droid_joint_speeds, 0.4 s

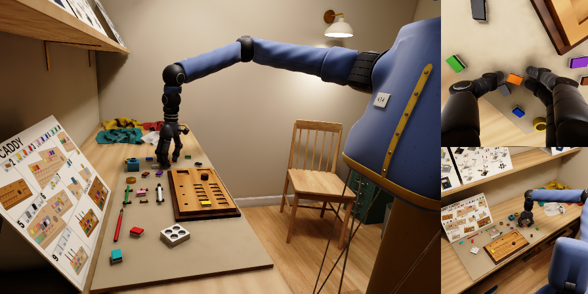R joints 104 50 -121 94 -70 8 76, 793 -422 835, 0 0 -100, 54 84 0, 42, tips 0 -33 177, 15 31 178, -15 31 178. Torso joints 659. Base. Camera 740 645 1237, -15 -94 -30, -99 13 8

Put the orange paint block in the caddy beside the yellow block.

[0.00, 0.00, 0.00, 0.01, 0.00, 0.00, 0.00, 0.84, 0.000, 0.015, -0.001, 0.000, -0.011, -0.003, 0.000, -0.013, 0.000, 0.000, 0.000, 0.000, 0.000]
